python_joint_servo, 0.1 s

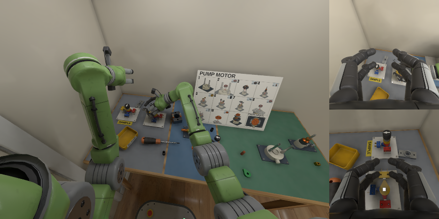R joints -21 20 53 34 77 -102 59, 584 182 81, 2 77 -64, 100 -3 0, 17, tips 18 -17 147, 18 17 147, -18 19 147, -18 -19 147. L joints 8 -17 89 87 47 -130 137, 550 263 313, 81 12 -57, 14 -99 0, 37, tips 18 26 147, 18 -27 147, -18 -27 147, -18 27 147. Torso joints 620. Base. Camera 111 12 625, 66 10 -75, 15 -99 0
right.servo_j([-0.359, 0.342, 0.921, 0.598, 1.346, -1.779, 1.027])
right.gripper.move(0.017)
right.move_thumb(0.018, -0.017, 0.147)
right.move_index(0.018, 0.017, 0.147)
right.move_middle(-0.018, 0.019, 0.147)
right.move_ring(-0.018, -0.019, 0.147)
left.servo_j([0.134, -0.301, 1.548, 1.524, 0.813, -2.268, 2.392])
left.gripper.move(0.037)
left.move_thumb(0.018, 0.026, 0.147)
left.move_index(0.018, -0.027, 0.147)
left.move_middle(-0.018, -0.027, 0.147)
left.move_ring(-0.018, 0.027, 0.147)
torso.move(0.620)
base.move(0.000, 0.000, 0.000)

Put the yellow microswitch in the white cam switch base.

right.servo_j([-0.359, 0.352, 0.911, 0.591, 1.351, -1.782, 1.017])
right.gripper.move(0.018)
right.move_middle(-0.018, -0.017, 0.128)
right.move_ring(-0.018, 0.017, 0.128)
